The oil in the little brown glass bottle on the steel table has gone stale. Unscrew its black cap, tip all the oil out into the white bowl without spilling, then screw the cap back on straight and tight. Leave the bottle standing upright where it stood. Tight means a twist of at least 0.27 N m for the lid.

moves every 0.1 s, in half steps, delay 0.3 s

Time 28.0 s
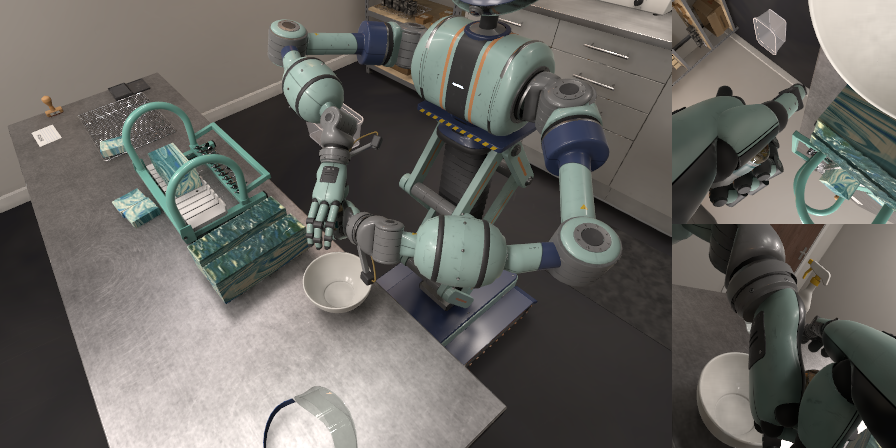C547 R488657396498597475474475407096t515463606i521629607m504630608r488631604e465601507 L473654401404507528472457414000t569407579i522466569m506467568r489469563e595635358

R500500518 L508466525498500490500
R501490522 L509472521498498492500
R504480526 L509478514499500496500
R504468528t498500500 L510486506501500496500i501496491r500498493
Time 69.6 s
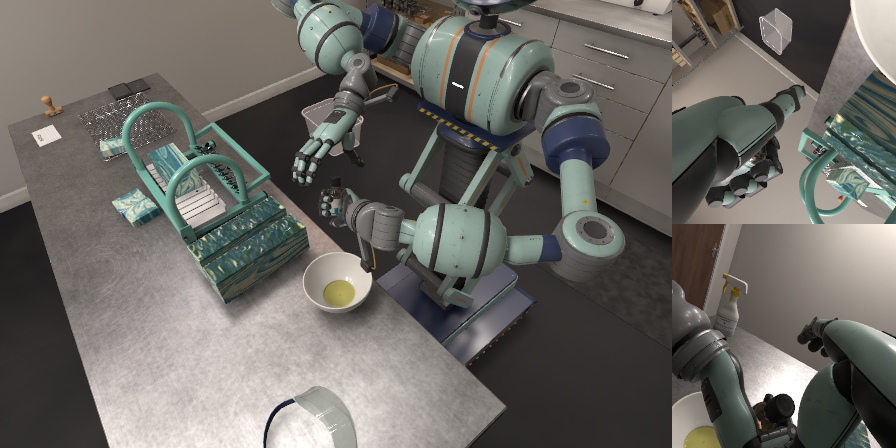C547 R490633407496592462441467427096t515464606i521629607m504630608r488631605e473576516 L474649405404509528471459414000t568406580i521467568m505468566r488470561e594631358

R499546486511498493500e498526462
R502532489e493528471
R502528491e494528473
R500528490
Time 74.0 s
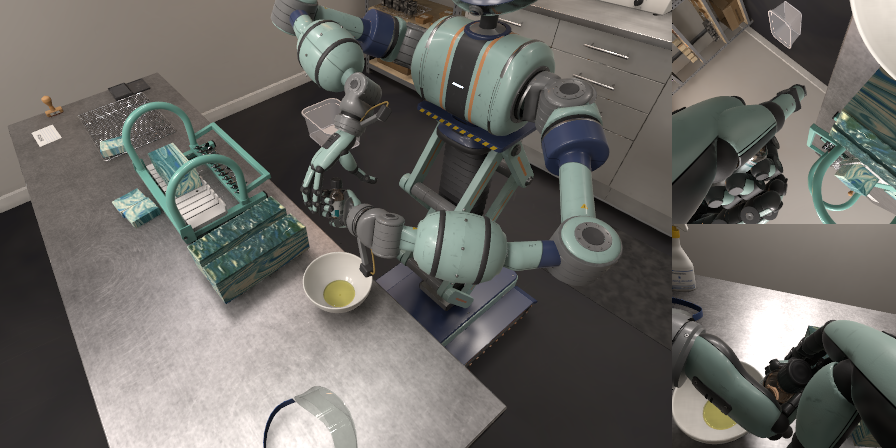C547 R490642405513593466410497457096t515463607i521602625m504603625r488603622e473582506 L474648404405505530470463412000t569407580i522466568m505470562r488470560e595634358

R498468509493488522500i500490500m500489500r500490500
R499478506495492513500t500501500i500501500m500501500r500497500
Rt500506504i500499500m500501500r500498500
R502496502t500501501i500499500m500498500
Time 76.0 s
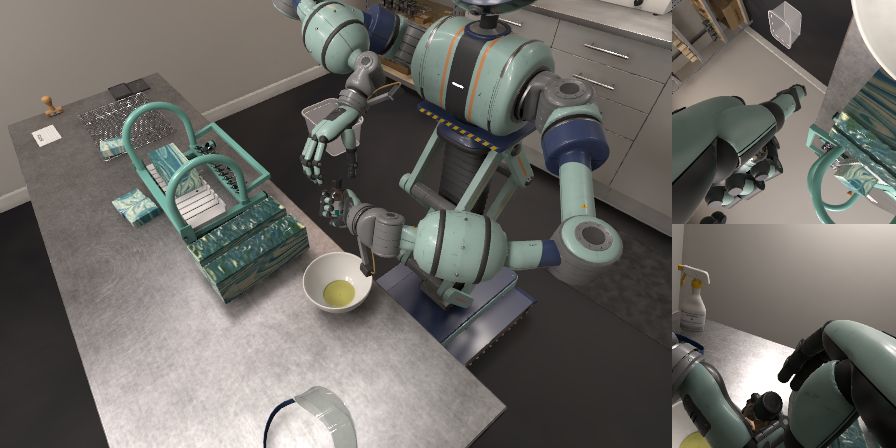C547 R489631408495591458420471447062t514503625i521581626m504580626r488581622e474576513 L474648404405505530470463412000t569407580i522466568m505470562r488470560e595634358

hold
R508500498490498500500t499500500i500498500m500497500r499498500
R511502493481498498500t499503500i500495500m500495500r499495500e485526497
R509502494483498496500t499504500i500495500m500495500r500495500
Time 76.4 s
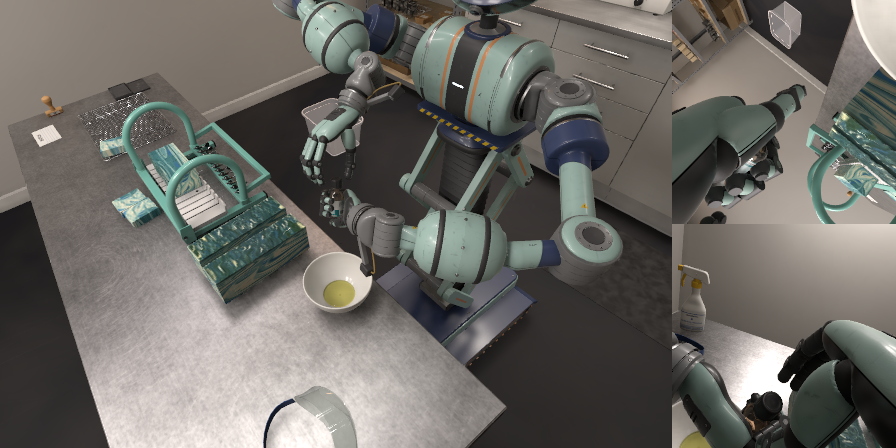C547 R489631408495591458420471447053t516513625i521581626m504580626r488581622e474576513 L474648404405505530470463412000t569407580i522466568m505470562r488470560e595634358

R505500497487498497500i500495500m500495500r500495500
R504500499t500505500i500494500m500495500r500494500
R504500501t500505500i500494500m500494500r500494500
Rt500506500i500494500m500494500r500494500
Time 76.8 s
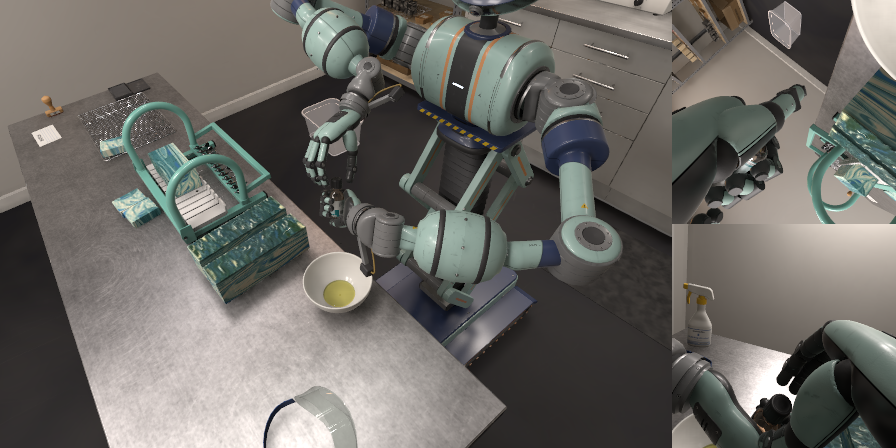C547 R490631406497586449420467449045t515516625i521576626m504575626r487577622e473578513 L474648404405505530470463412000t569407580i522466568m505470562r488470560e595634358

Rt500506500i500494500m500494500r500494500
Rt500507500i500494500m500494500r500494500
Rt500507500i500494500m500494500r500494500
Rt500507500i500494500m500494500r500494500
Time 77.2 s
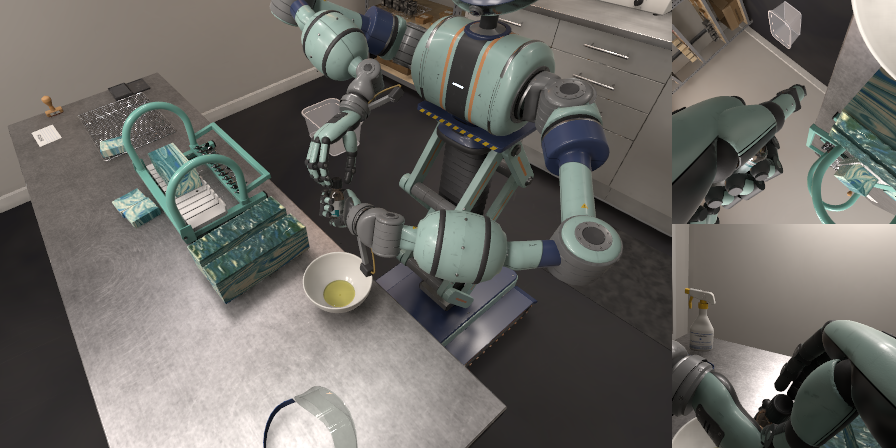C547 R490632406498585447420466450032t515521625i521569626m504568626r487569622e472579514 L474648404405505530470463412000t569407580i522466568m505470562r488470560e595634358

Rt500507500i500494500m500494500r500494500
Rt500503499i500498499m500499499r500494500
Rt501511497i500495498m500497498r500495500 Li500498497m500498498r501498499
Rt502518494i500491496m500495497
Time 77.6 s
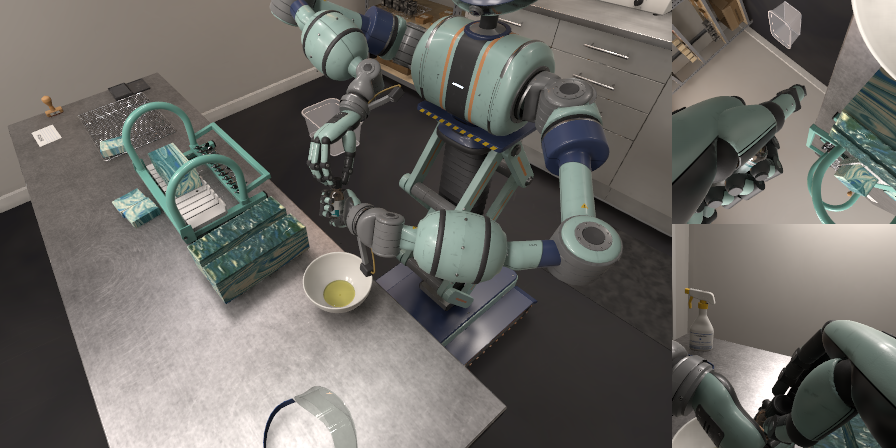C547 R490632406498585447420466450018t515529626i521562626m504562626r487561622e472579514 L474648404405505530470463412000t569407580i522466568m505470562r488470560e595634358

Rt502522492i500488496m500493497
Rt502520493 Li501497491m500495494r500498494
Rt502520493i499487496m500492497r500499500
hold
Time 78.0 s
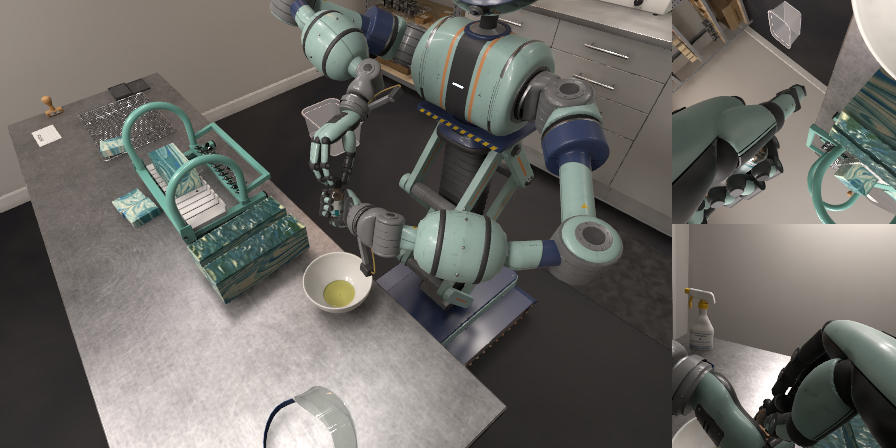C547 R490632406498585447420466450016t515531625i521562625m504562626r487556622e472579514 L474648404405505530470463412000t568406580i521466569m505470563r488470562e595634358

Rm501492497
Lt497499500i500498494m500497495r501499497
Li500494506m500494510r501495510
Lt497498500i500478527m500479534r500480532
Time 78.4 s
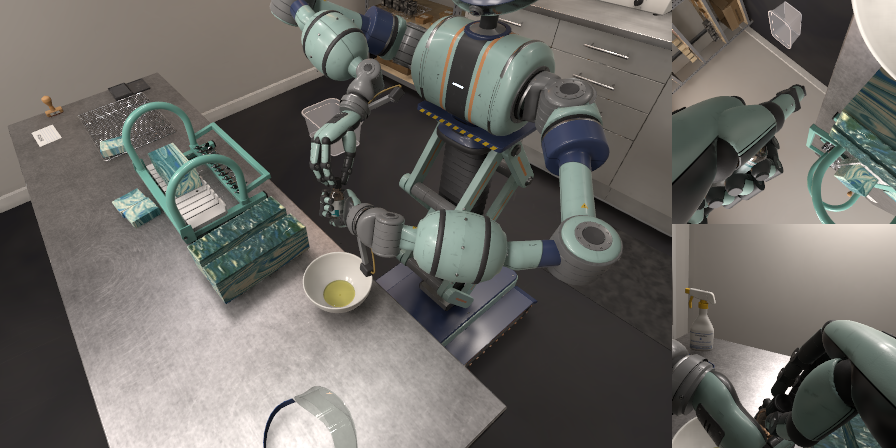C547 R490632406498585447420466450015t515531624i522561626m503562626r487555622e472579514 L474648404405505530470463412000t568406580i522466568m505470561r488470561e595634358

Lt497498500i501457534m500451547r498455542
Li501462526m501453535
Li501477509m501471513r498473511
Li501491502m499490503r500489502
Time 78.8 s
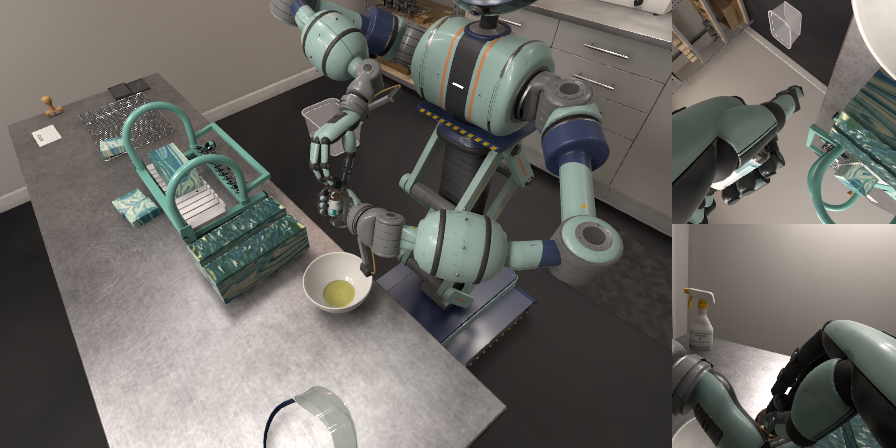C547 R490632406497585447420466450015t516531624i521562626m504561625r487555622e472579514 L474648404405505530470463412000t566405580i522446594m505451596r489452593e595634358

Lt499500500i500495501m500494502r500495501
hold
R502498502t500520493
R497498503 L509500502
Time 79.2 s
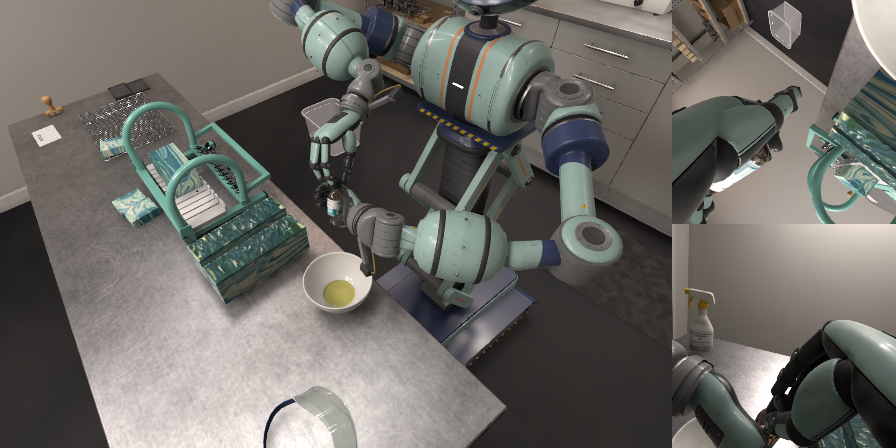C547 R490632406497585447420466450015t516531624i521562626m504561625r487555622e472579514 L474648404405505530470463412000t565404580i523422604m505420610r487424605e595634358

R489496505 L516500500
R475494506 L528502498t501500500
R460492505 L541502491
R444490498 L556502483
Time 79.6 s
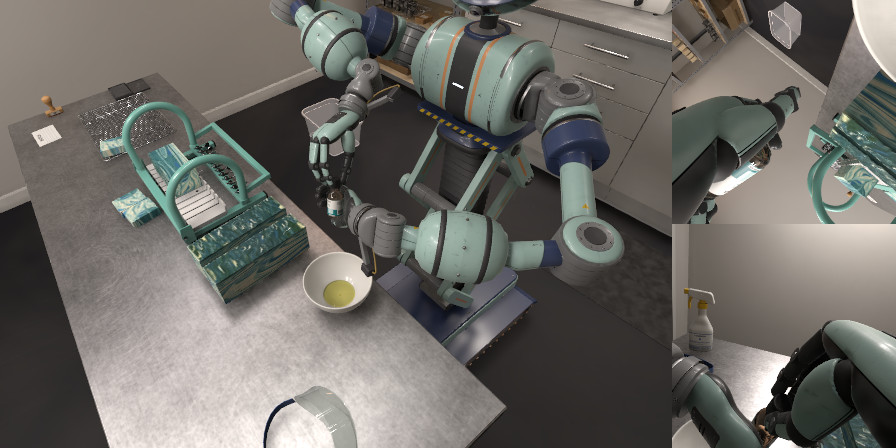C547 R489632406497585447420466450015t516531624i521561626m504561626r487555622e472579514 L475649404405505530470463412000t564404580i523419605m505416611r487422606e595634358

R435488486504498499500 L566502473500498500500
R445486457512494499500e506502470 L571498461498494500500
R461488427518490500500e521492430 L573494453498488498500
R480494410520490500500e526502404 L570492445498484498500
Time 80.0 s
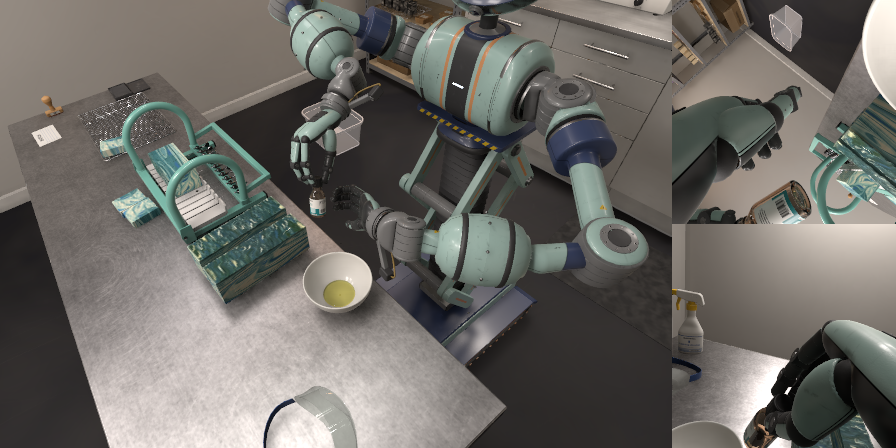C547 R479630406498585448420467449015t516531624i521561626m504561626r487555622e470581519 L485649401405505530471463412000t565404580i523419605m505416611r487422606e604634357

R490502408518492500500e527518393 L564492440496482499500
R492512410516492500500e530532389 L560488439496482499500
R494522411514492499500e534546388 L554486441496482499500
R499534414514492499500 L548486440498484500500
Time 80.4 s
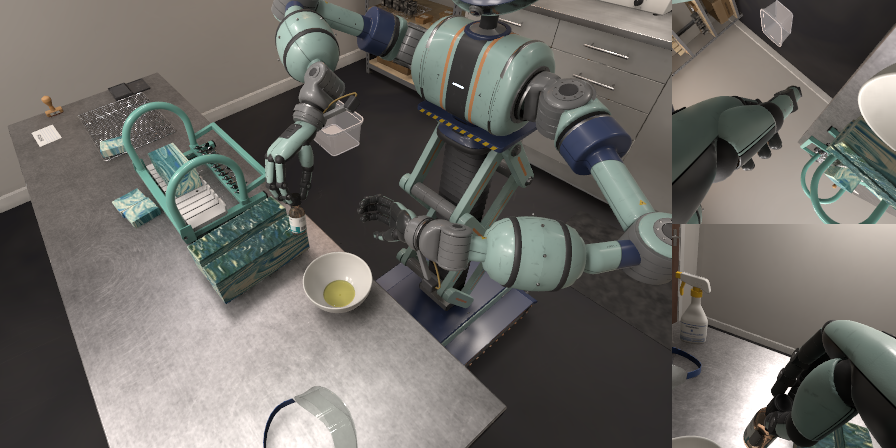C547 R470629390502592460424475440015t516531624i521561626m504561626r487555622e474579509 L500648389402506520480462410000t565404580i523419605m505416611r487422606e622632356

R502546420516492500500 L545486443498486500500
R505560431516492500500t500519494e543590392 L537488453498490498500
R504572444516492500500e544612402 L527490463498492500500
R503582460516492498500e546620414 L517492476498494500500
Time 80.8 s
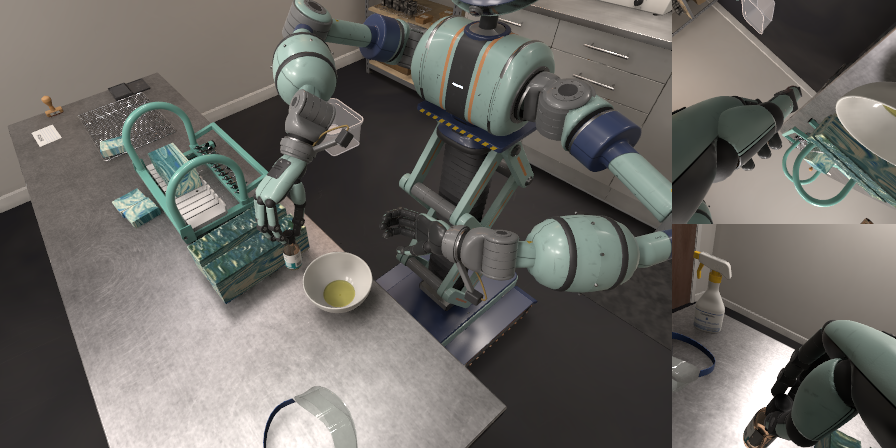C547 R467635370504596472428484433015t516531624i521561626m504561626r487555622e481585487 L511646375400507506491460409000t565404580i523419605m505416611r487422606e638628358

R503590477514492499500e551606425 L511496487
R504590489510496500500e549584446
R507578496e537570463
R507560503e526554478
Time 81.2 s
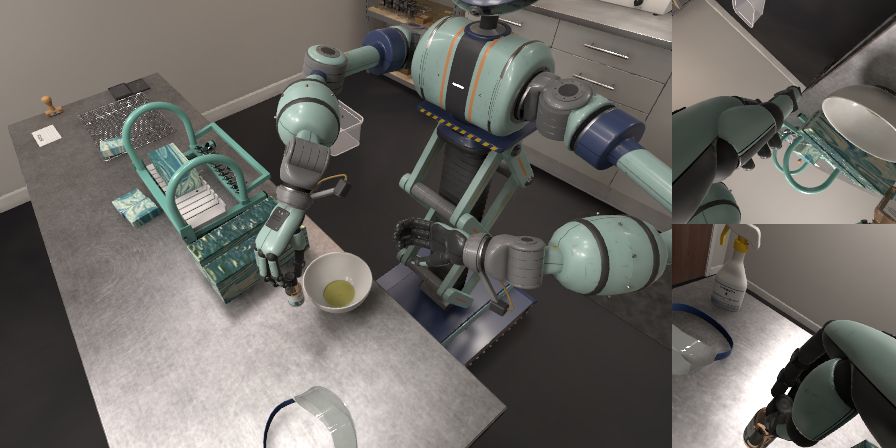C547 R467651358506599485432493427015t515531625i521561626m504561626r487555622e489603470 L516644367400507501496458409000t565404580i523419605m505416611r487422606e645626360

R506548507
R504528507
R506516509 L502498502
R508506510
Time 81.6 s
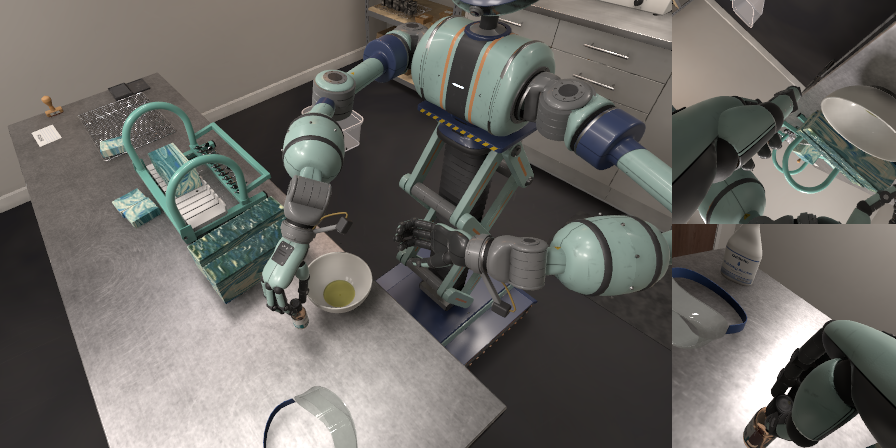C547 R466668356506599489433496426015t515531625i521561626m504561626r487555622e493615464 L516644367400508501496458409000t565404580i523419605m505416611r487422606e645626360

hold
R506496509
hold
hold
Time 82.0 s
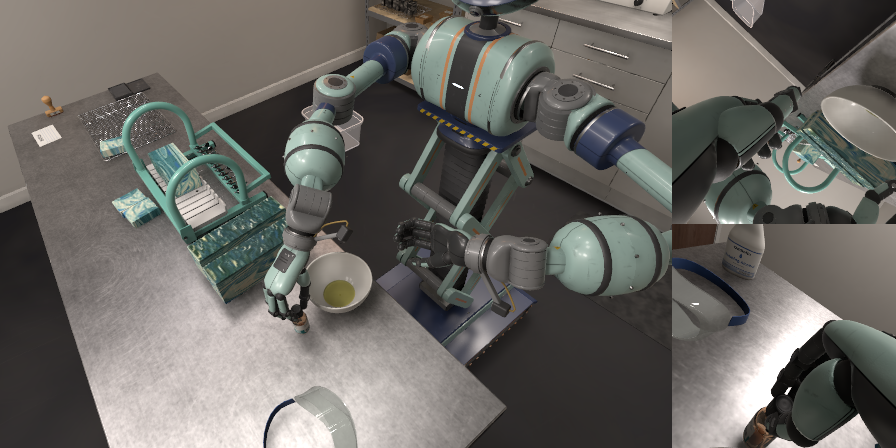C547 R467672356506599489433496426015t515531625i521561626m504561626r487555622e493617464 L516644366400507501496458409000t565404580i523419605m505416611r487422606e645626360

R506500509
R506506509 L502498502
R507508511
R507504511
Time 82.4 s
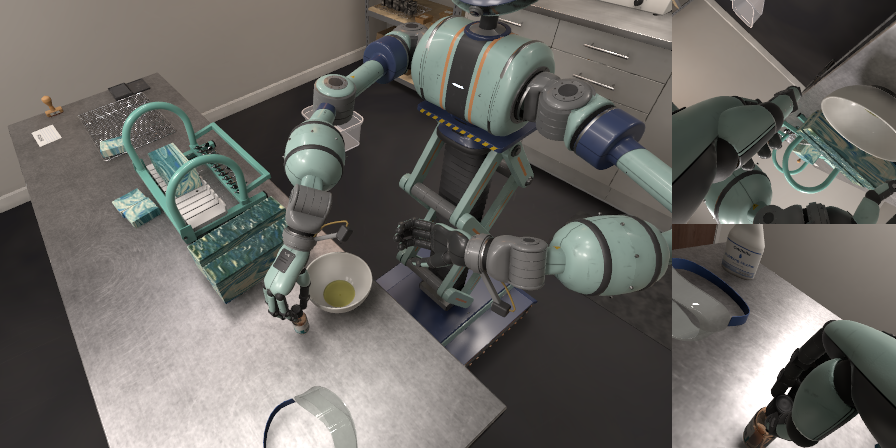C547 R466672356506599488433496426015t515531625i521561626m504561626r487555622e493618464 L516644367400507501496458409000t565404580i523419605m505416611r487422606e645626360

hold
R506504509
hold
hold
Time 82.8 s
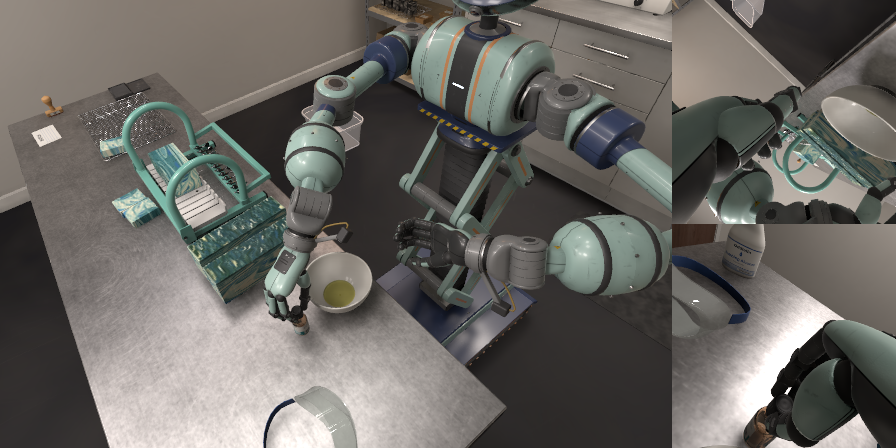C547 R466673356506599488433495426015t515531625i521561626m504561626r487555622e493618464 L516644367400507501496458409000t565404580i523419605m505416611r487422606e645626360

Rt498499499i500504500m500504500r501504500
Rt497490500i499504500
Rt498489500r501504500
Rt498488500i499504500m501504499r501504499
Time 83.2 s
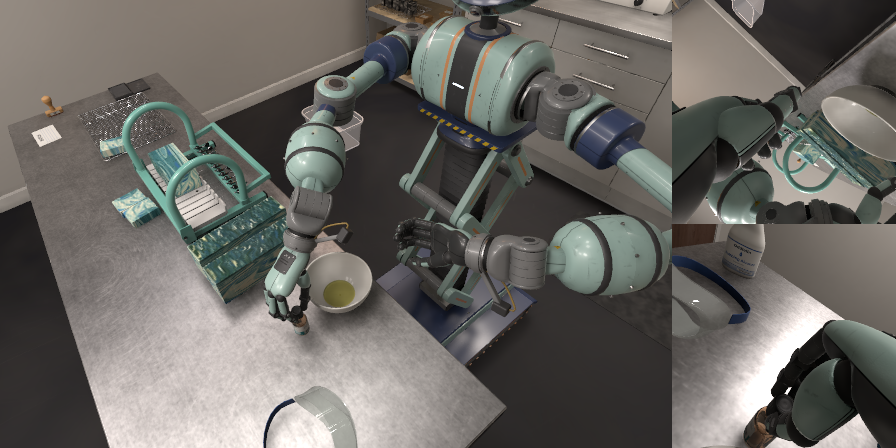C547 R466673356506599488433495426015t515531625i521561626m504561625r487555622e493618464 L516644367400507501496458409000t565404580i523419605m505416611r487422606e645626360

Rt499494499i500504499m500504499r500504499
Rt499500500i500504500m500505500r500504499
Rt500503500i500506500m500506500r500505500
Ri500507500m500506500r500506501
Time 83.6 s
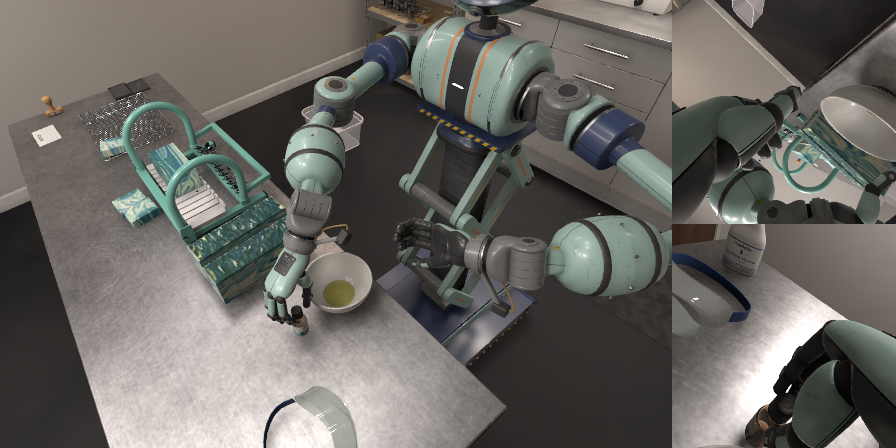C547 R466674356506599489433496426034t512518624i520567625m505567625r489561621e493619463 L516644366400508501496458409000t565404580i523419605m505416611r487422606e645626360

Rt500502500i500506500m500506500r500506501
Ri500507500m500507501r499506501
Ri500506500r499506500
Rm500504500r499506500
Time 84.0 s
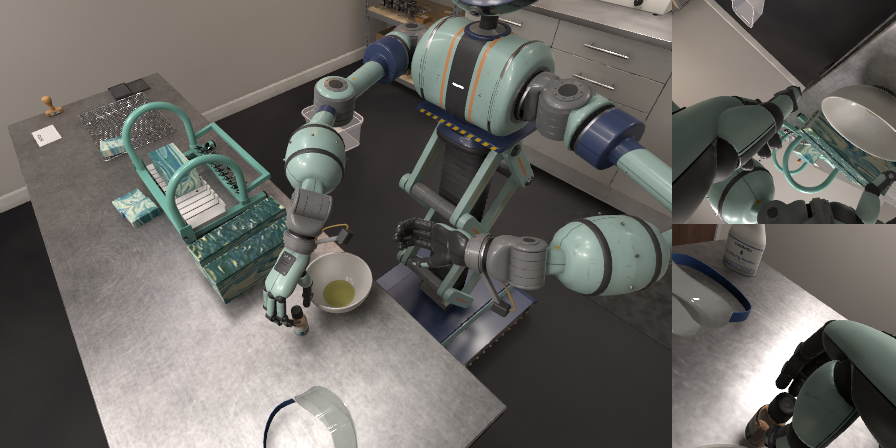C547 R466674356506599489433496426038t512521624i521573625m504574625r489567621e493619463 L516644367400507501496458409000t565404580i523419605m505416611r487422606e645626360

Rr500506500
Rr500506500
Rr500505500
R504496509
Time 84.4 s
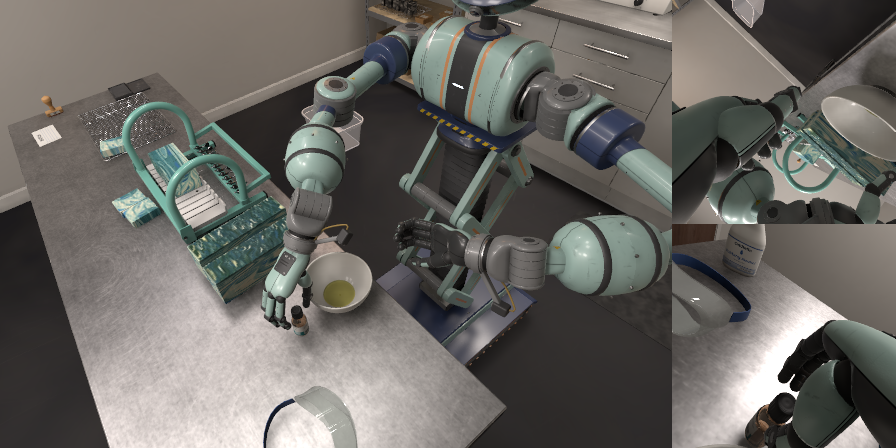C547 R466674356506599488433496426044t512521624i521580625m504580625r488575622e493619463 L516644367400507501496458409000t565404580i523419605m505416611r487422606e645626360

Rr500502500
hold
R508496510
hold
